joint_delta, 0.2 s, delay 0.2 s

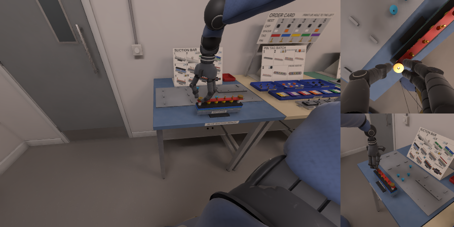R joints -7 135 12 128 -61 35 -55, 535 -450 108, 0 -1 -100, -94 -33 1, 26, tips 0 -25 177, 15 23 178, -15 23 178. Torso joints 460. Base. Camera 129 -46 429, 69 -36 -63, -47 -88 0

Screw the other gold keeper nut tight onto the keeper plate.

R510518477505533505064499t500500500i500500500m500500500
